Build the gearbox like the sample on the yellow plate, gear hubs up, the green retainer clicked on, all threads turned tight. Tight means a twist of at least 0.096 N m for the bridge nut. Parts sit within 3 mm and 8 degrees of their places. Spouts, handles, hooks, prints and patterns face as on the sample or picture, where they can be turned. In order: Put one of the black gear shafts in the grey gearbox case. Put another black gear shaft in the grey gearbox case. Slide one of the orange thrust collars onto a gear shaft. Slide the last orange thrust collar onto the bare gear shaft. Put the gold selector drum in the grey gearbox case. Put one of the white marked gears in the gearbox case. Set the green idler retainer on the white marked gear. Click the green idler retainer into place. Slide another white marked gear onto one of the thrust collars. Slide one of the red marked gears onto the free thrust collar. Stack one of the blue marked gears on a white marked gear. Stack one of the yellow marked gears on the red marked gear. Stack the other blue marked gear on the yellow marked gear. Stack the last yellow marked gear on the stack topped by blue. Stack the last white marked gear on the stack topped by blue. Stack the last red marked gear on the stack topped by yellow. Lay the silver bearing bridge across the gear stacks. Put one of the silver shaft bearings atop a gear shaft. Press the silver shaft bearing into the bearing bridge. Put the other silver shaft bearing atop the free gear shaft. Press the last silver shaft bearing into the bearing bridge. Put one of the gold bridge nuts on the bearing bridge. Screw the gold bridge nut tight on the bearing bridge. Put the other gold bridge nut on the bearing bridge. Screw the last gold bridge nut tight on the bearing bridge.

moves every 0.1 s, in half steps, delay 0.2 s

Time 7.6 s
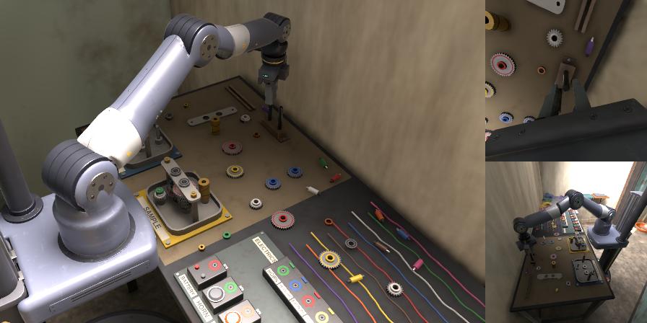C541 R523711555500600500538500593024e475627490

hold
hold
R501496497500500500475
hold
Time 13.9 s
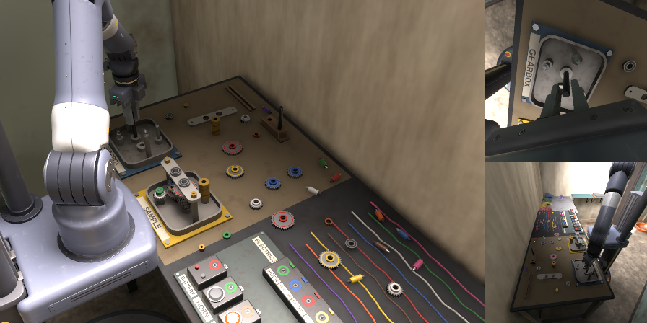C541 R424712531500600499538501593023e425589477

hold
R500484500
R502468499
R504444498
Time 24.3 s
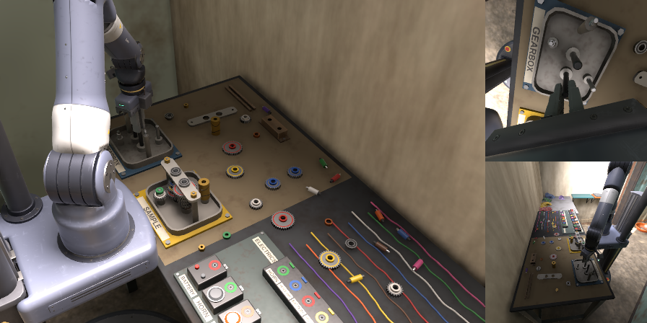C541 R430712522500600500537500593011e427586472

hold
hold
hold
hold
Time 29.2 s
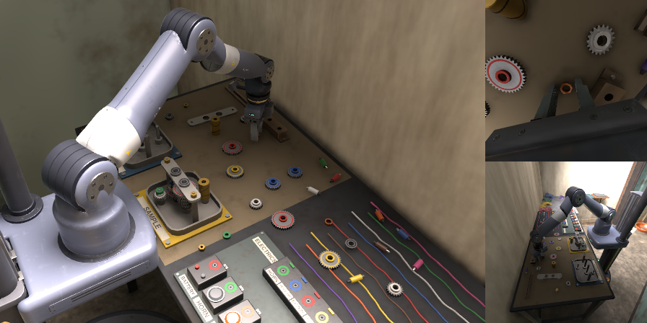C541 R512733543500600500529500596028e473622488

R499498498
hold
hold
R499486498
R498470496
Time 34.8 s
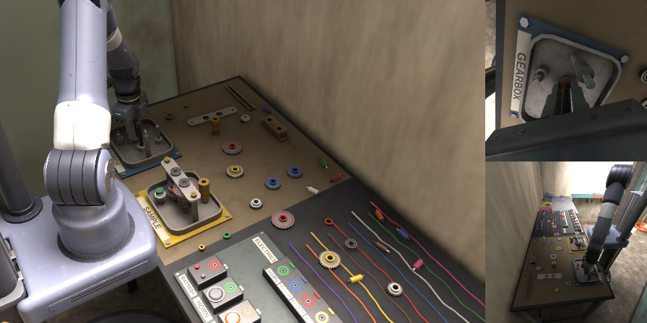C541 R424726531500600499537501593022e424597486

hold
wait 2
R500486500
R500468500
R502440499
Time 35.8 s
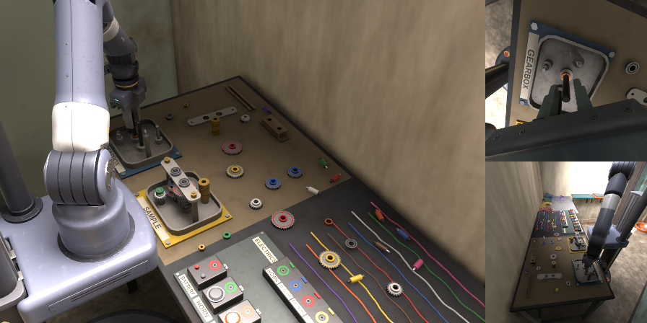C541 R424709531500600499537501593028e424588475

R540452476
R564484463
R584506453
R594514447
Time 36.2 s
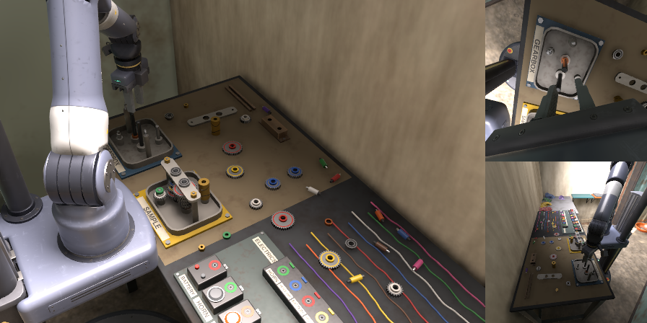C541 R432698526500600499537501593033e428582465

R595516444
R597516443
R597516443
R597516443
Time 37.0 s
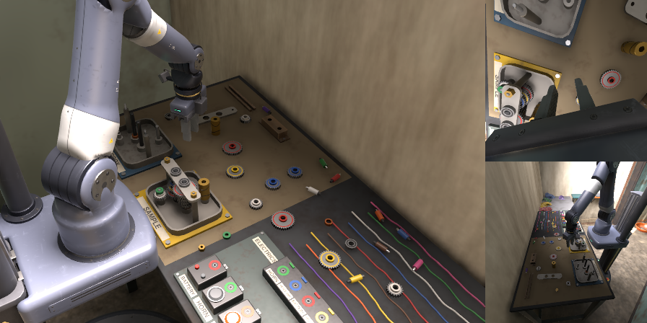C541 R473705503499600499537501593033e446582458

R598516445501500497500
R598514445
R597516443
R595516444
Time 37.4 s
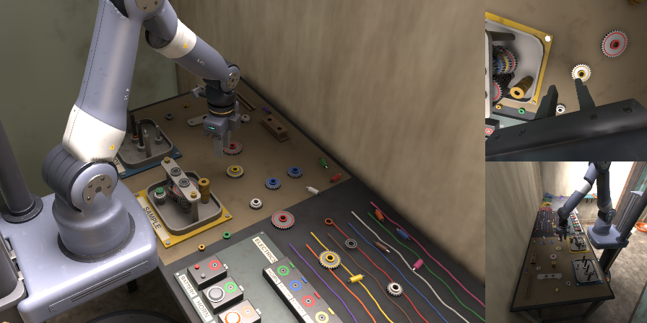C541 R494709491500600500537500593033e457584455

R595516444
R597516443
R593516445
R593516445
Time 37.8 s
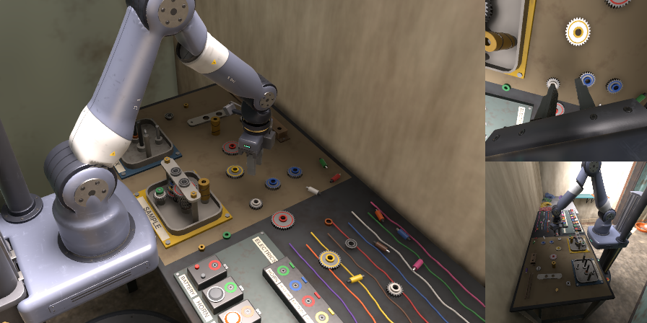C541 R512712481500600500537500593033e467588452

R595516444
R593516445
R591516446
R583516451
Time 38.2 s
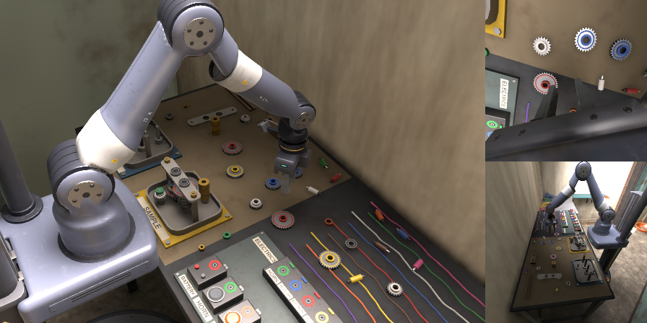C541 R536716468499600500537500593033e482597446

R570516458
R560518463
R549524469
R533526480
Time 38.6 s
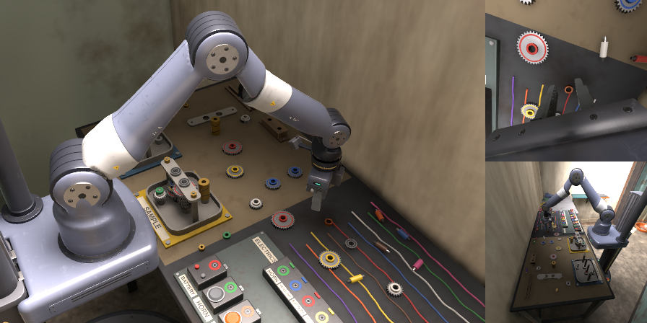C541 R552720459499600500537500593033e492605441

R515526490
R504514495
hold
hold
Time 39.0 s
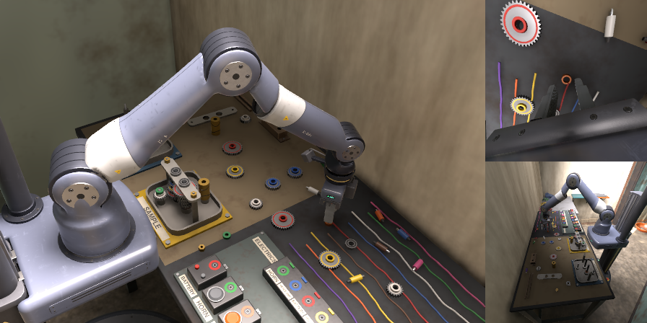C541 R557726456500600500537500593033e497610440

hold
hold
hold
R496498500
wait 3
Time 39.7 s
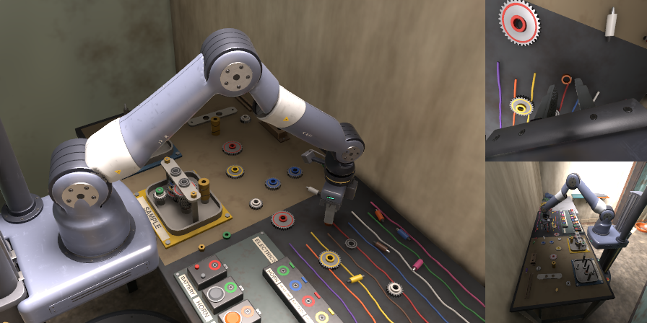C541 R557725456500600500537500593033e497610440

R498514501
R496528502
R498532501
R497528499
R499516498
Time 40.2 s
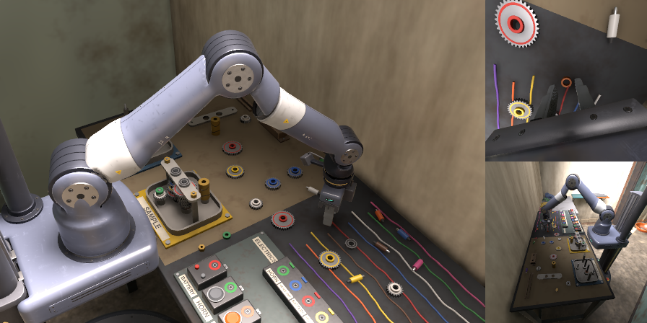C541 R557729456500600500537500593033e498613441

R497504499
hold
R497498499500500500467
hold
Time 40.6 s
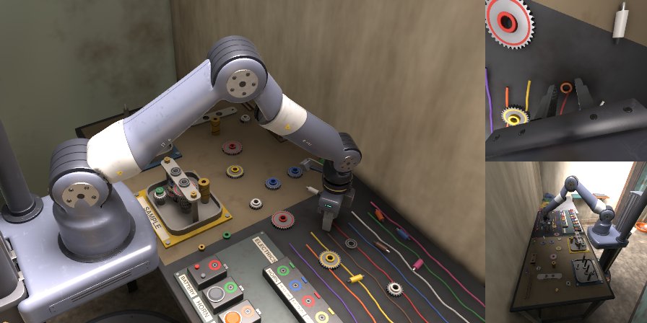C541 R557732456500600500537500593033e499614441

hold
hold
hold
hold
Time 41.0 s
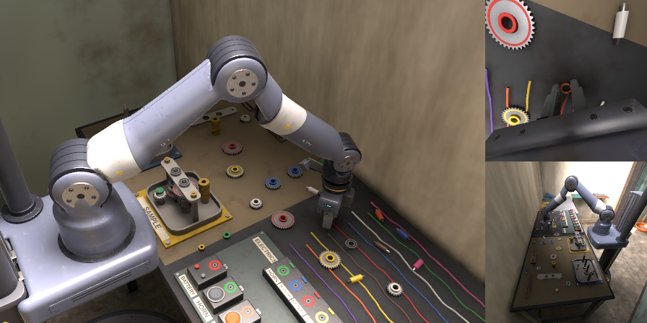C541 R557732456500600500537500593018e499614441

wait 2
R500484500
R498468501
R488448504
R476436511
R460448519
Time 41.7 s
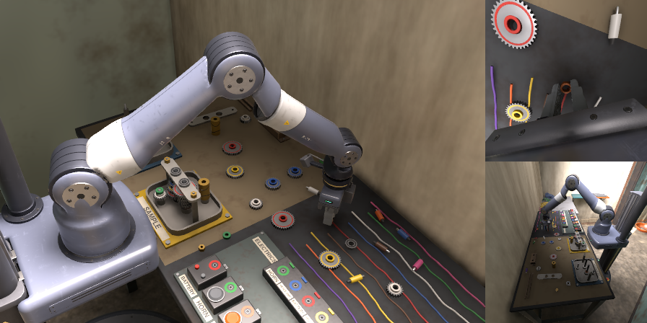C541 R556726457500600500537500593018e496610441

R448466526
R430478535
R415478544
R404478549
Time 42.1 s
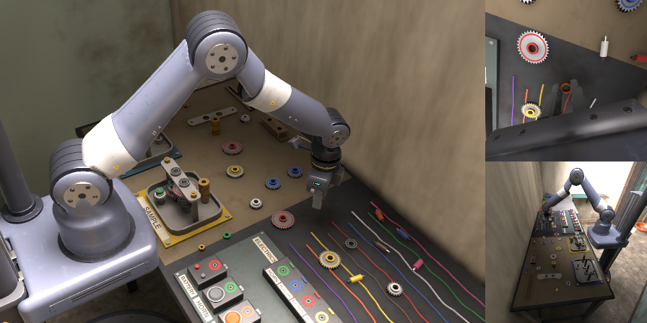C541 R547718461500600500537500593018e490603442

R400478550
R398480551
R400482551
R399482552
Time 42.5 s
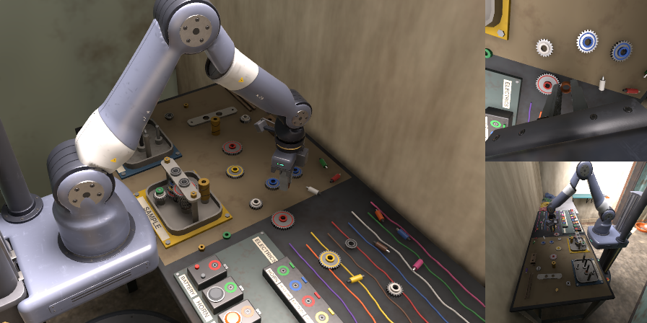C541 R524714473500600500537500593018e475591448

R399482552
R400482551
R400482551
R398482551
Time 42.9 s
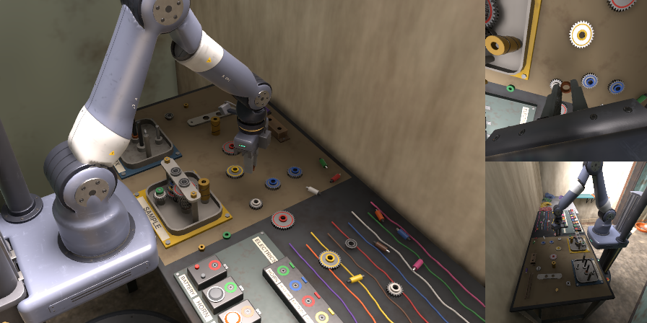C541 R505710483501600500537500593018e465586451

R400482550
R400482551
R400482551
R400482551
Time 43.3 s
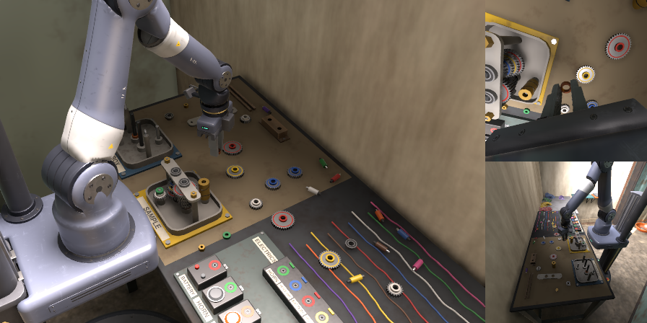C541 R483707494501600499537500593018e452582454

R400482551
R400482551
R400482551
R400482551
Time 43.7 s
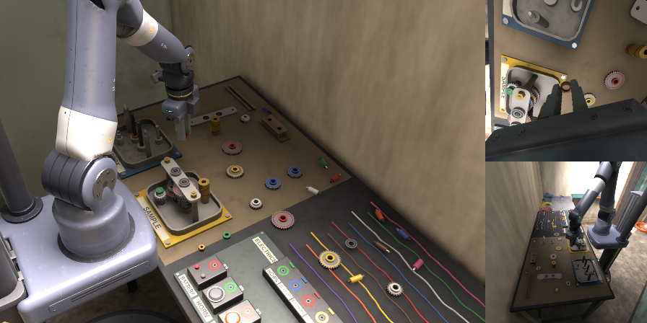C541 R461703505501600499537500593018e440580456

R401482553
R408490549499500503500
R421498543
R449510528
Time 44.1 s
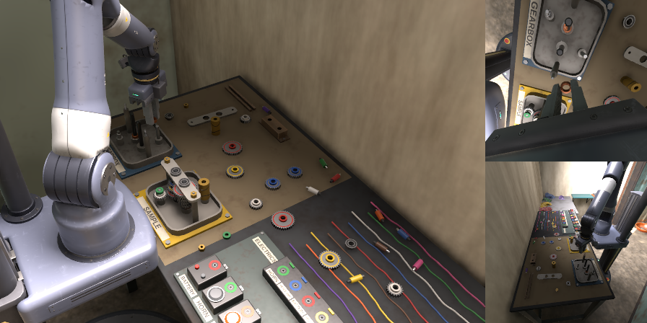C541 R437699518501600499537501593018e429580460

R474518512
R493514504
hold
hold
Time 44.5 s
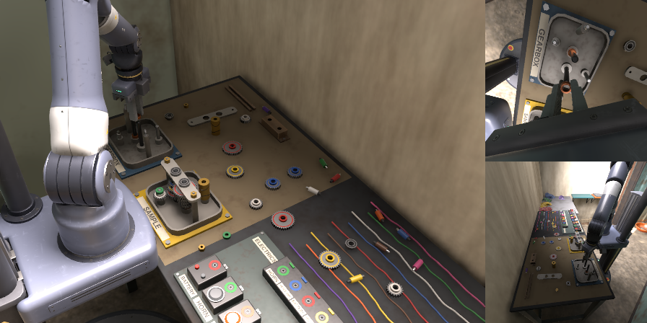C541 R429702522500600499537501593018e427582464

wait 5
R503500496
hold
hold
hold
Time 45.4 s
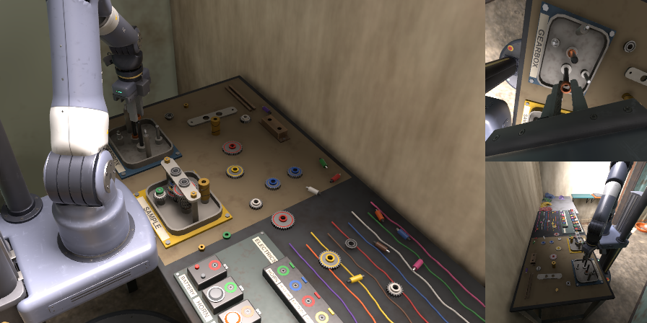C541 R430702522500600499537501593018e427582465

R499504498
R499510498
R501516497
R501520497
R501532497
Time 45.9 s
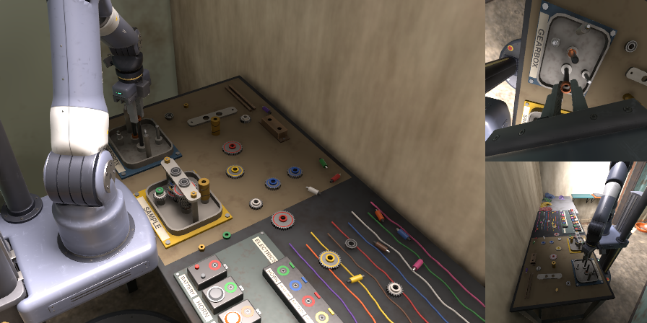C541 R429704522500600499537501593018e427583466

R501546497
R502558499
R501566497
R501560497
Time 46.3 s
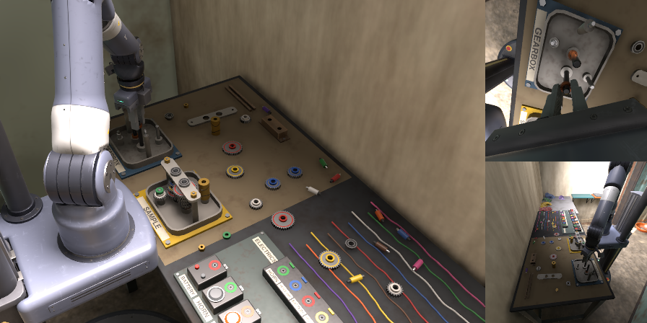C541 R430713522500600499537501593018e427587473

R501550497
R501532497
R501518497
hold
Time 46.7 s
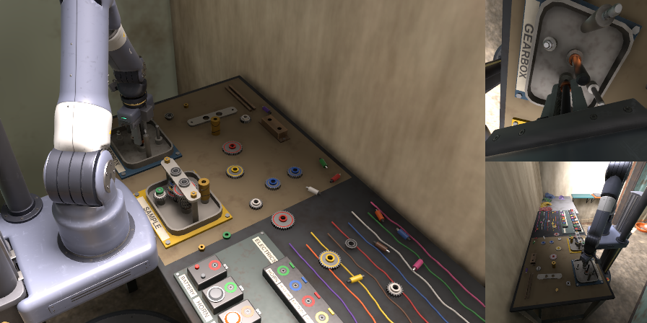C541 R430724522500600499537501593018e428592480

R499502498
hold
hold
R499502498500500500510
R501502497500500500509
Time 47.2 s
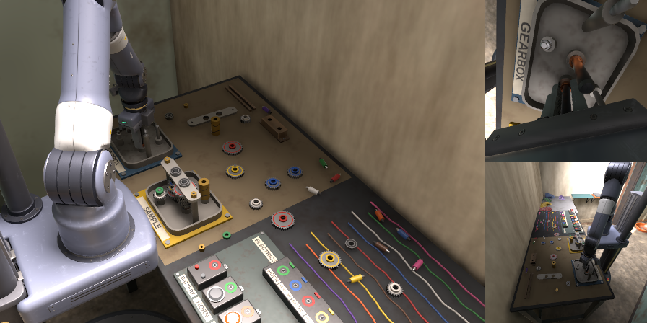C541 R430726521500600499537501593018e428593482

hold
hold
hold
hold
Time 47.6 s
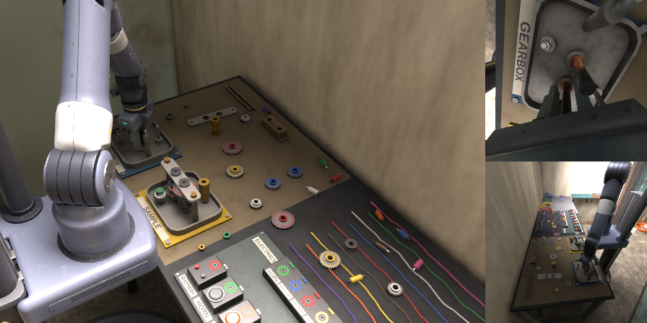C541 R430727521500600499537501593027e428594482

R500486500
R500468500
R499444498
R501422497
R501406497
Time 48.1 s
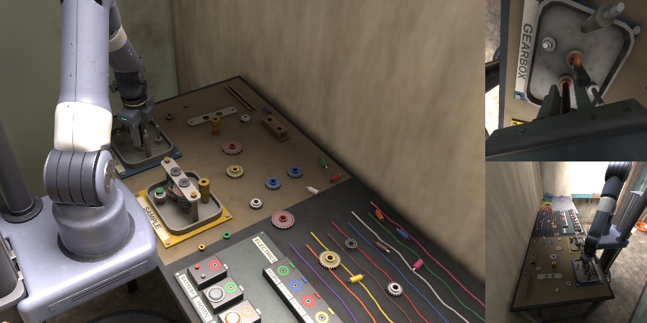C541 R430720522500600499537501593027e428590477

R504404500500500500513
R516422505500498500500
R534450513500494500500
R559484525500488500500
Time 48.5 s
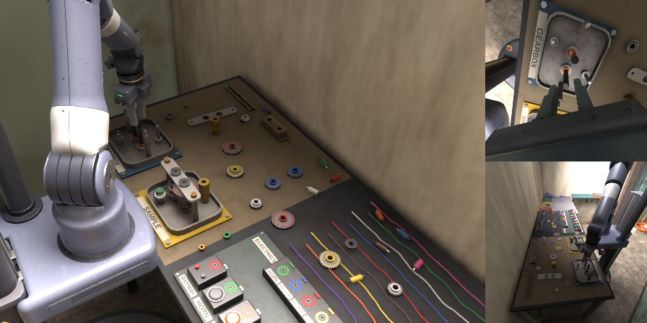C541 R430703522500600499537500593034e427583466

R580508534500484500500
R592520539500480500500
R597524541502480499500
R596524539502480499500
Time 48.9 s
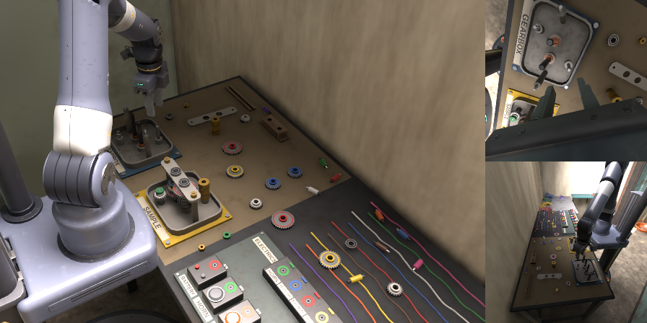C541 R447701529500600499526501597040e434585469

R597524541502480499500
R594522540502480499500
R591522538500480500500
R576524532500484500500
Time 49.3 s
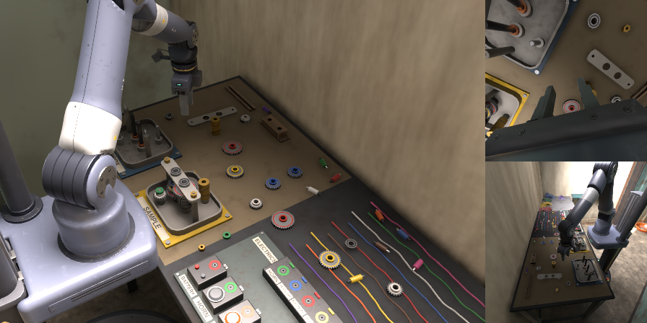C541 R467706539499600500511500599040e445594478

R562530526502488499500
R537528514501492497500
R519524506
R504512500
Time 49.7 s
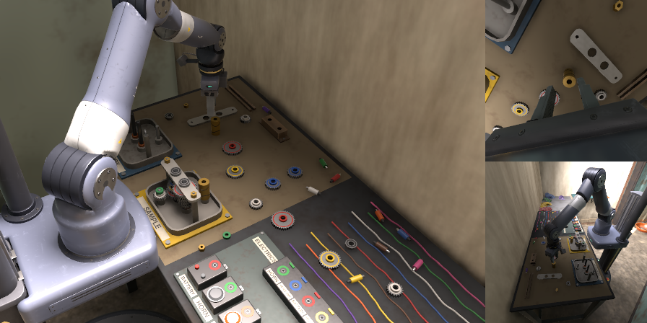C541 R480712545499600500502500600040e452601483

hold
hold
R499498498
hold
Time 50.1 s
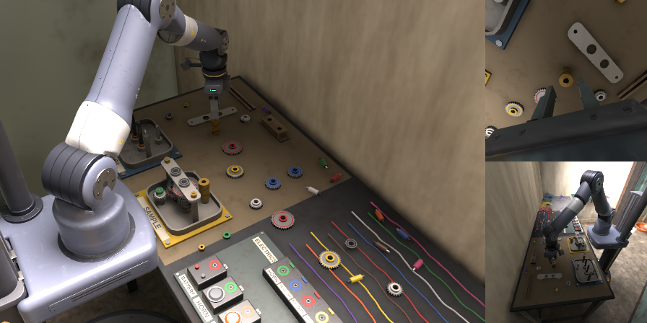C541 R481714545500600500501500600040e454603485

hold
hold
R498498496
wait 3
R501510497
R501524497
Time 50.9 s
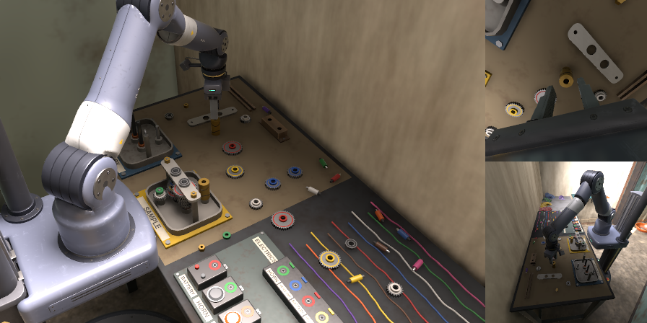C541 R481714545500600500501500600040e454603485

R499532498
R499536498
R499534498
R501524497
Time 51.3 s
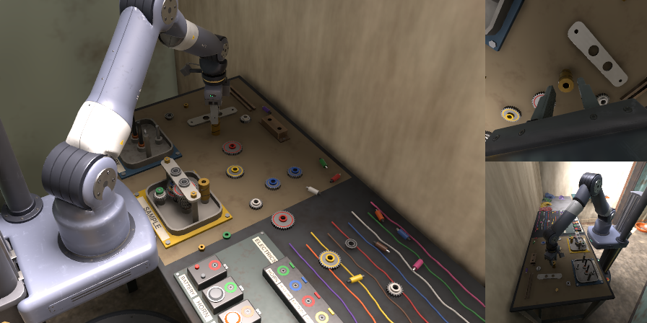C541 R481720545500600500501500600040e455605487

R500512496
hold
hold
R499498498500500500460
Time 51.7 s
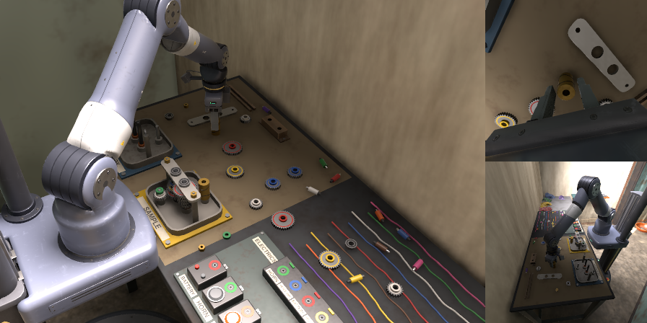C541 R481725545500600500501500600040e456609489

hold
hold
hold
hold
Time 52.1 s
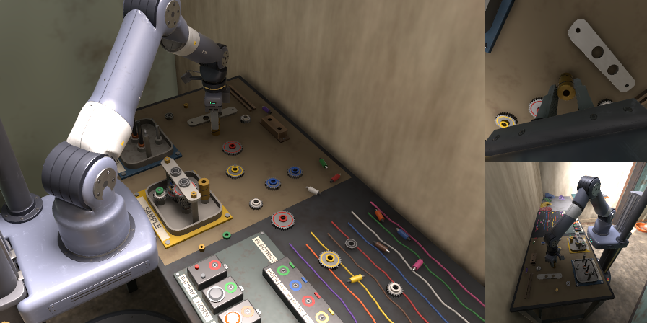C541 R481725545500600500501500600027e456609489

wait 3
R499486498
R498470496
R487450493
R473438487501502502500
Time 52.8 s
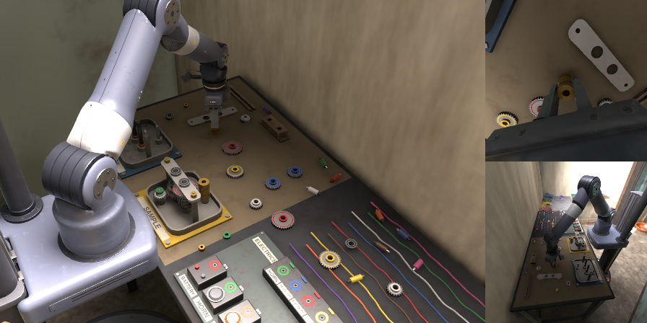C541 R481722545500600500501500600027e455607488

R448442480500512500500
R428456471500520500500
R413462465500524500500
R407464462500524500500
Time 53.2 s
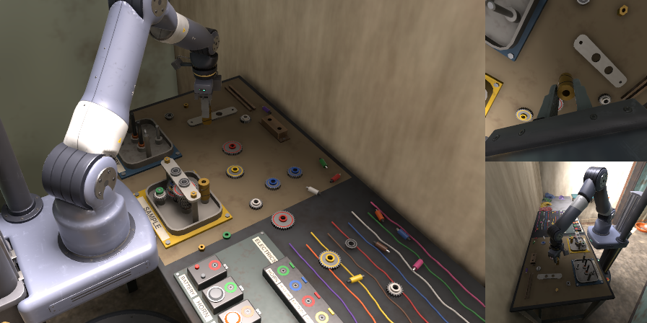C541 R471711541500600500509500600027e448597482

R404464461500522500500
R408468463498522501500
R422476469499520503500
R437486475501518502500
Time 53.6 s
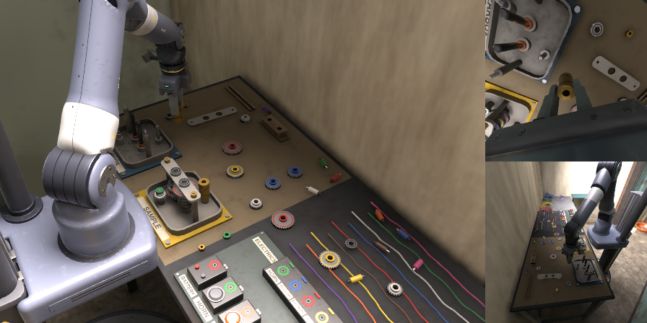C541 R451704533501600500526500597027e437588473

R458502482500510500500
R478512489
R493510495
hold
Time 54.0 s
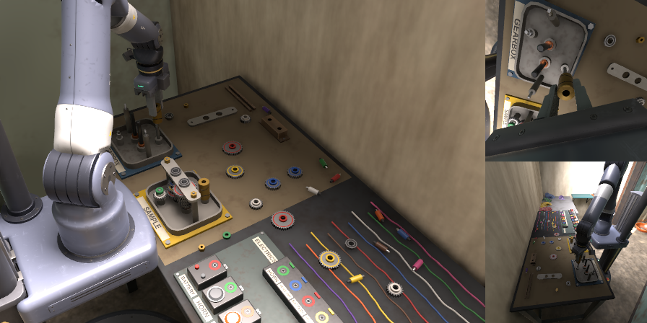C541 R441704530500600500534500594027e432586471

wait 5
R502498499
hold
hold
R499498498
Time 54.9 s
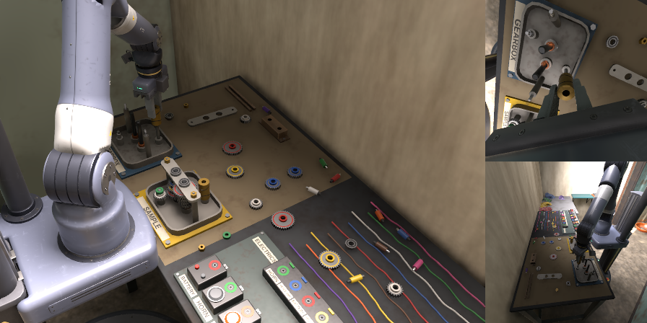C541 R441704530500600499534500594027e432586471

hold
R499504498
R501510497500502500500
R501514497
R501518497
R499528498
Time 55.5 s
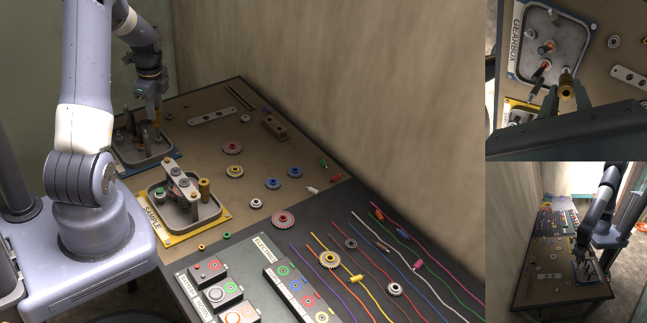C541 R440706530500600499535501594027e432586472

R499538498
R501540497
R501536497
R501526497
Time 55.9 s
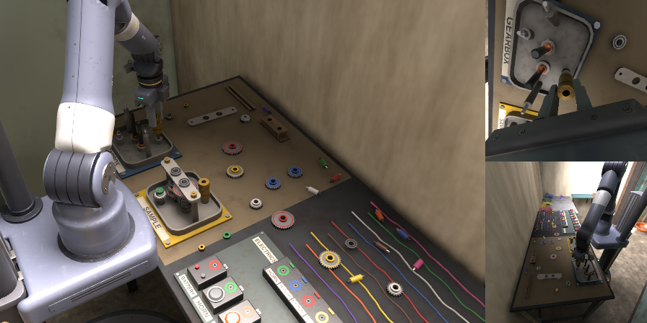C541 R440713530500600499535501594027e433589476

R501516497
hold
hold
R499502498500500500510
